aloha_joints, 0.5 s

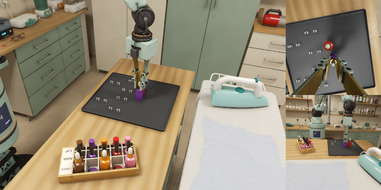R joints -30 40 108 0 31 -42, 671 366 95, 0 0 -100, 95 -32 0, 20. Torso joints 148. Camera 956 -569 729, -22 78 -58, 95 30 4
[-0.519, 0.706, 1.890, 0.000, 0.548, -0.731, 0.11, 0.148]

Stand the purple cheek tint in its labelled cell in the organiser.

[-0.499, 0.637, 1.892, 0.001, 0.615, -0.752, 0.08, 0.148]
